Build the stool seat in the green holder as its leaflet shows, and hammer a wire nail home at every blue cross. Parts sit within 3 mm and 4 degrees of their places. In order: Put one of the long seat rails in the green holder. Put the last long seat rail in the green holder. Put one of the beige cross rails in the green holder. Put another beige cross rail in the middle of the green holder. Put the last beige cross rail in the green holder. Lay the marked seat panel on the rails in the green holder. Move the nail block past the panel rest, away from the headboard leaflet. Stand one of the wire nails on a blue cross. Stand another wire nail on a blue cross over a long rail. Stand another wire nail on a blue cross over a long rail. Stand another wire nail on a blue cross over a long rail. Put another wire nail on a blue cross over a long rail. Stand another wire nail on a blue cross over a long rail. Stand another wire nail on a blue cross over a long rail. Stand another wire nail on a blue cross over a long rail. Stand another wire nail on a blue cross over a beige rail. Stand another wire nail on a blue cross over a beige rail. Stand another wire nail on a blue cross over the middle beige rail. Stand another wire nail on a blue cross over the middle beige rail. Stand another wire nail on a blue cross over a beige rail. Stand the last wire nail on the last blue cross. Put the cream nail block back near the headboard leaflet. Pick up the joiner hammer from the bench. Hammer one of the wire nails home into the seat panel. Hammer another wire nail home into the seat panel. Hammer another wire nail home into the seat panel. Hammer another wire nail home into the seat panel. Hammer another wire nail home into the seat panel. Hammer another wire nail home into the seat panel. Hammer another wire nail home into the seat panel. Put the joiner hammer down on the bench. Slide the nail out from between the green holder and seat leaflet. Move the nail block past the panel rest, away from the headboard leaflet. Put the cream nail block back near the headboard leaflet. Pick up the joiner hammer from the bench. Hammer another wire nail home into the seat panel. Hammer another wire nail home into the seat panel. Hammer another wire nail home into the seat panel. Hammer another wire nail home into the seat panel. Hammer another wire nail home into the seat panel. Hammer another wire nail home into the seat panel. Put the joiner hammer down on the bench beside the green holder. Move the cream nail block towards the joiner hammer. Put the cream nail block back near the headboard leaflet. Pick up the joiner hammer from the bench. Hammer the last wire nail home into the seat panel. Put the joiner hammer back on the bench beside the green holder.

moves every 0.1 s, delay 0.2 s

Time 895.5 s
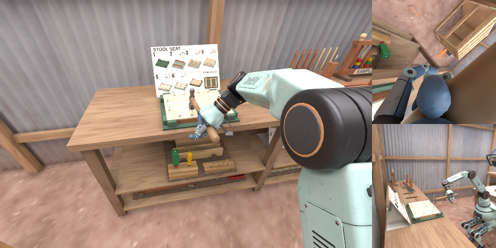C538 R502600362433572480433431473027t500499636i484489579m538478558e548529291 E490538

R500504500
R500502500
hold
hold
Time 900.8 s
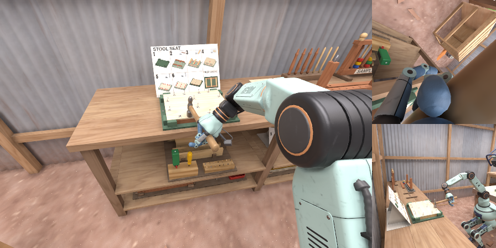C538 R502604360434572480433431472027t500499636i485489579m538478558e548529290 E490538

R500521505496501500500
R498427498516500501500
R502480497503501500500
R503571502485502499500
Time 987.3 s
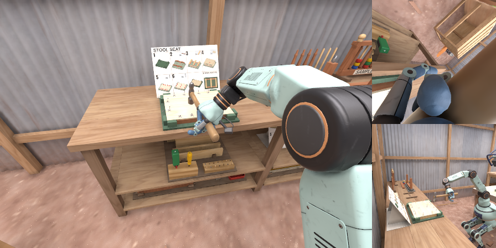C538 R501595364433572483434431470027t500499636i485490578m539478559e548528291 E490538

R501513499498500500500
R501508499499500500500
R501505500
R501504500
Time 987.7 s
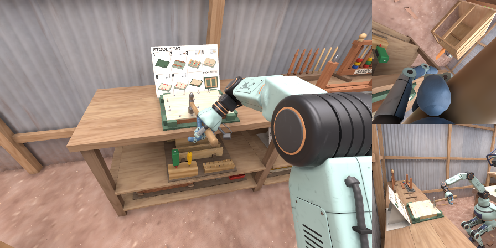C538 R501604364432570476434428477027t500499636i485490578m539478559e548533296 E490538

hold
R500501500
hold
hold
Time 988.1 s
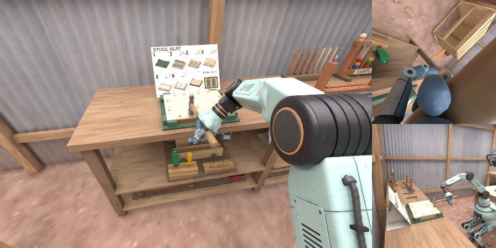C538 R501606364432570476434428477027t500499636i485490578m539478559e548534296 E490538

hold
R499458498509500500500
R498434496514500501500
R501506496500501500500
R504586501484501499500m441529461
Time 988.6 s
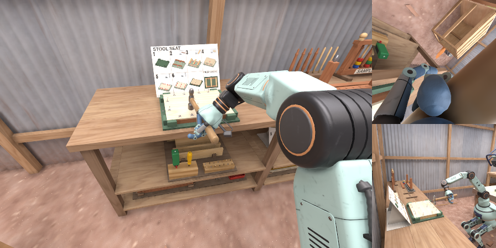C538 R501595363432571481435430472027t500499636i485489578m539478559e548531292 E490538

R501524504496500500500
R499429498514500500500
R498485497498500500500
R502574501482500499500
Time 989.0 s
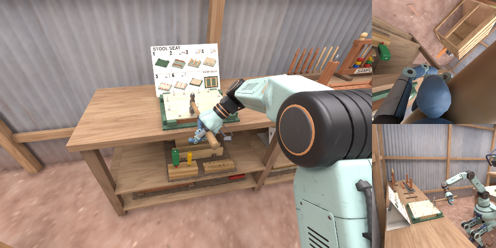C538 R501600363432571482435430472027t500499636i485489578m539478558e548531293 E490538

R500522504494499501500
R499429497514500500500
R498484496498500500500
R502571501483500499500
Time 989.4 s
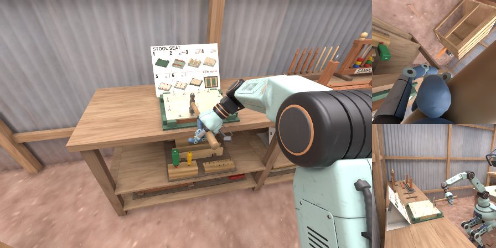C538 R501600363431571482435430472027t500499636i484489578m539478558e548531293 E490538

R500522505494500500500m441528461
R499429498514500500500
R499484496498499500500
R503573501482500500500
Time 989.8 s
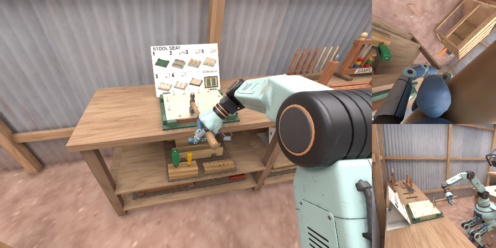C538 R501600363432571483434430472027t500499636i484489578m539478558e548531293 E490538

R500522504494500501500
R499428497514500500500
R498484496498500500500
R503573501482500499500
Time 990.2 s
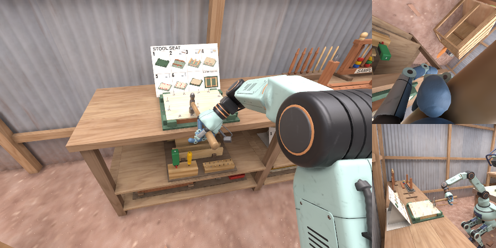C538 R501600363431571483435430472027t500499636i485489578m539478558e548531293 E490538

R500521504494500500500
R498428497514500500500
R498484496498499500500
R503572502482500500500
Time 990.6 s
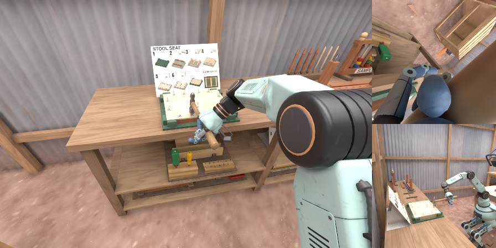C538 R501600363432571483434430472027t500499636i485489578m539478558e548531293 E490538

R501522504494500501500
R499428497514500500500
R498484496498500500500
R503572502482500499500
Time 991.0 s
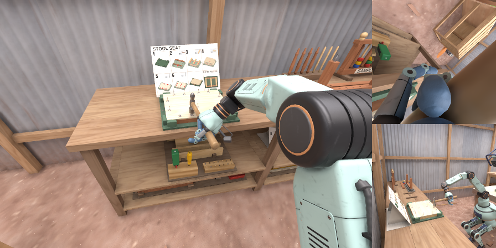C538 R501600363431571482435430472027t500499636i485489578m539478558e548531293 E490538

R501522504494500500500
R499428497514500500500
R498484496498500500500
R502571502483500499500
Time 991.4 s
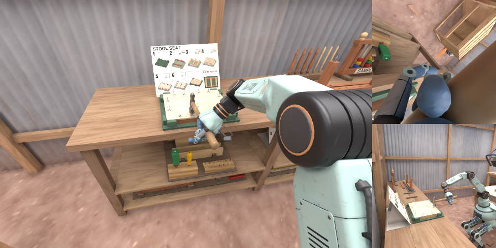C538 R502606363432571480434429474027t500499636i485489578m539478558e548531292 E490538

R500523504494500501500
R499428497514500500500
R499483495498500500500
R503572501482500499500
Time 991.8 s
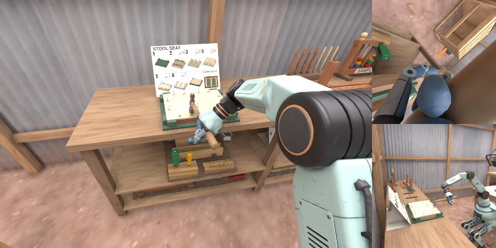C538 R501600363431571482435430472027t500499636i485489578m539478558e548531293 E490538

R500522504494499500500
R498429497513500500500
R498485496497500501500
R503572501482500500500
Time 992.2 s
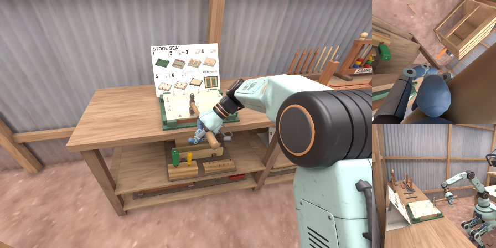C538 R501600363432571482435430471027t500499636i484489578m539478558e548531293 E490538

R501522504494500500500
R499429497514500500500
R498483496498500500500
R503573501482500499500i530524442
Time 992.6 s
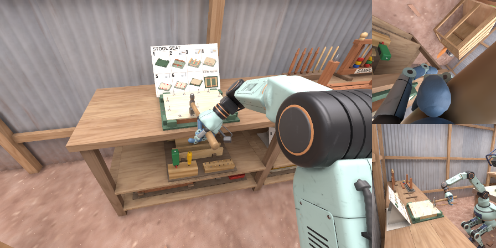C538 R501600363432571483435430471027t500499636i485489578m539477558e548531293 E490538

R500522504493500500500
R499428497513500500500
R498484496498500500500
R503572501483500500500
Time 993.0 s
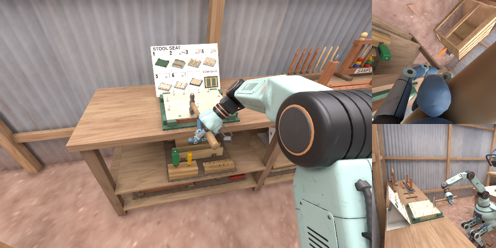C538 R501600363432571482435430472027t500499636i485489578m539477559e548531293 E490538

R500520504494500501500
R499427497513500500500
R498484497498499500500
R503575502482500499500
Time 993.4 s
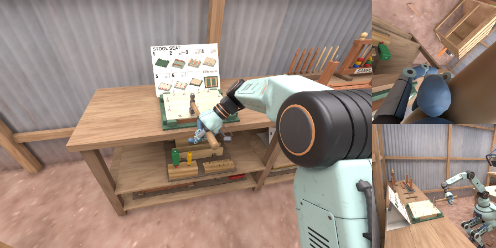C538 R501600363431571482435430472027t500499636i485489578m539477559e548531293 E490538

R501536505491500500500
R499444499510500500500
R497451498
R500496502497500500500
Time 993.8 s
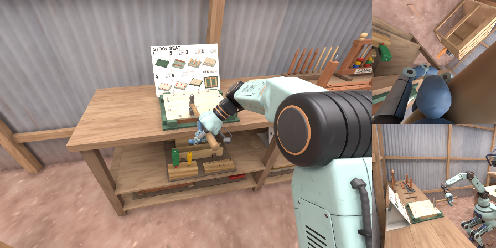C538 R502604363432571481435430473027t500499636i485489578m539478558e548532294 E490538

R501523503493500500500
R501521501496500500500
R501514499498500500500
R501509500
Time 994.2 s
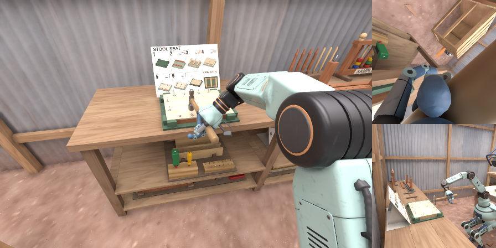C538 R501601364432570478435428476027t500499636i485490578m539478558e548531293 E490538

R501505501501500499500
R501504500
hold
hold
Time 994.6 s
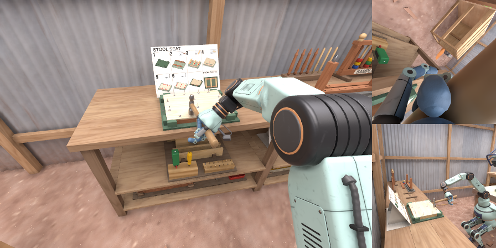C538 R501605364432569476435428477027t500499636i485490578m539478558e548534297 E490538

hold
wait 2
R498458498509500502500
R497434496515500503500
R501507497501501501500
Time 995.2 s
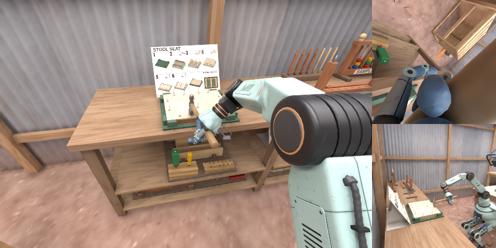C538 R501606364432570477434428477027t500499636i485490578m539478558e548534296 E490538

R503586502484501499500
R500523504497500500500m441529461
R498429497515500500500
R498484496499500500500
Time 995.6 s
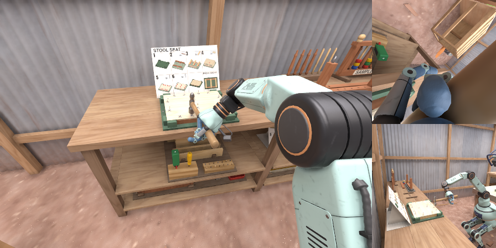C538 R501609364430568477436427477027t500499636i485490577m539477560e548535297 E490538

R503573501483500499500
R501522504494500500500
R498427498514500500500
R498484497499499500500
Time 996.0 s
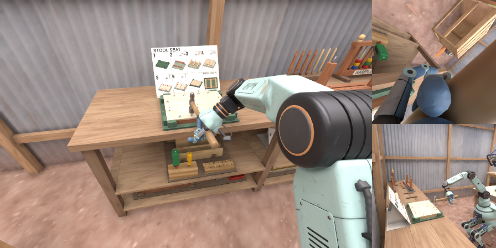C537 R501603364431569480435428474027t500499636i485489578m539477558e548535298 E490538

R503574501482500500500
R501521505494500501500
R499427498514500500500m441529460
R498484495499500500500
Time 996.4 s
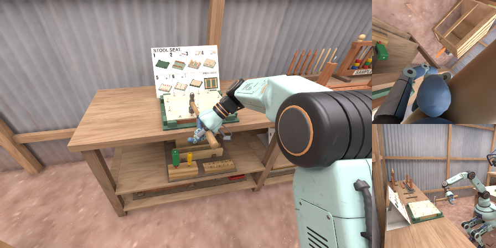C538 R501609363430568477436427477027t500499636i484490577m539477560e548535297 E490538

R502572501483500499500
R501522504494500500500
R499428498514500500500
R498483496499499500500i530524442
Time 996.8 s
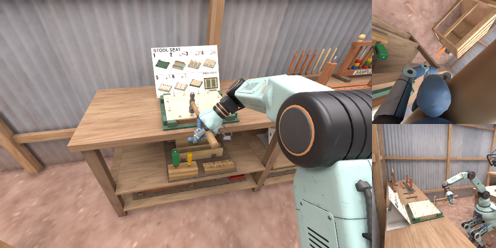C538 R501609363430568477436427477027t500499636i484490577m539477559e548534297 E490538

R502572501483500499500
R500522504494500500500
R499428497514500501500
R499483496499500500500
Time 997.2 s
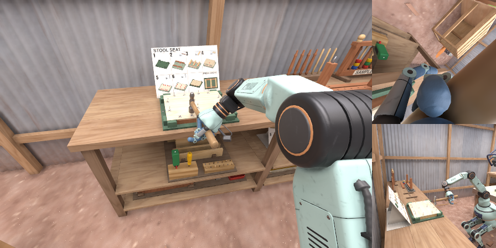C537 R501603364431570480435428474027t500499636i484489578m539477558e548535298 E490538

R503572501483500499500
R500520505494500501500m441528461
R498427498514500500500
R499483496499499500500
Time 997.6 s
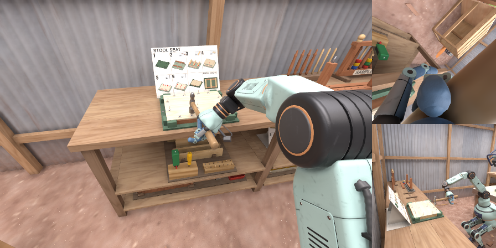C538 R501609363431568477436427477027t500499636i485490577m539477560e548534297 E490538

R503571501483500499500
R501523504494500500500
R498427497514500500500
R498483496499499500500
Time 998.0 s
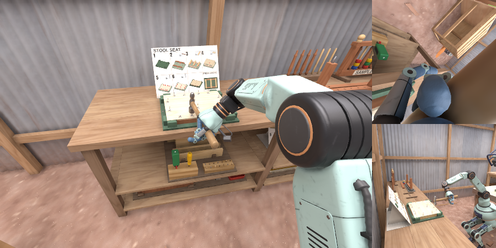C538 R501609364431568477436427477027t500499636i485490577m539477560e548535297 E490538

R503572501483500500500
R500521505494500501500
R499427498514500500500
R498484495499500500500
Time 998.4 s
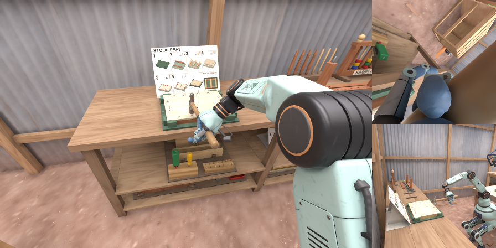C537 R501604364431570480435428474027t500499636i485490578m539478558e548535298 E490538

R503572501483500499500
R501520505494500500500
R499427498514500500500
R498483496499499500500
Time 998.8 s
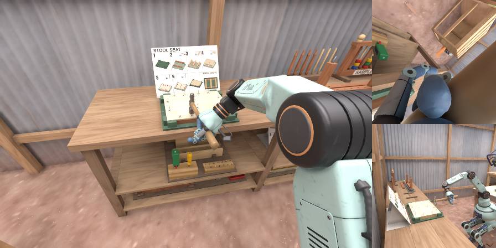C538 R501609364430568477436427476027t500499636i485490577m539477559e548535297 E490538

R502571500483500499500
R500521504494500501500
R499428498514500501500
R499484496499500500500
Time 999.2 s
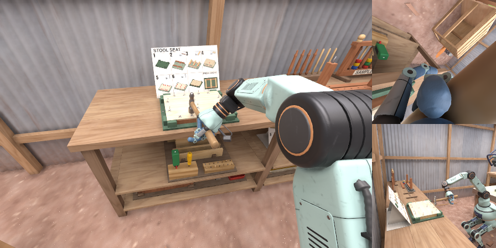C538 R501609363431568477436427476027t500499636i485490577m539477559e548534297 E490538

R503571501483500499500
R500520504495500500500
R498427497514500500500m441529460
R498484496498499500500
